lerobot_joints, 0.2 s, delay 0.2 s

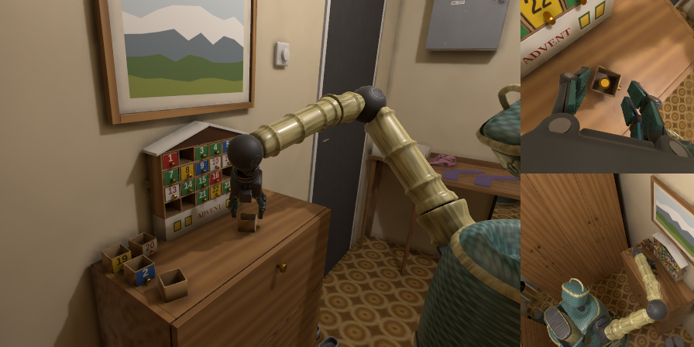R joints 141 28 57 108 -70 -97 135, 668 -154 78, 14 -48 -86, -96 -29 0, 64. Torso joints 387. Camera 368 634 468, 30 -90 -32, -94 -33 3
{"j1.pos": 141.4, "j2.pos": 28.3, "j3.pos": 56.6, "j4.pos": 107.9, "j5.pos": -69.6, "j6.pos": -97.5, "j7.pos": 135.1, "grip.pos": 57, "t1.pos": 387.0}

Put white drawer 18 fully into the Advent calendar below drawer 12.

{"j1.pos": 142.6, "j2.pos": 33.4, "j3.pos": 59.1, "j4.pos": 113.7, "j5.pos": -75.4, "j6.pos": -93.9, "j7.pos": 121.6, "grip.pos": 57, "t1.pos": 386.7}
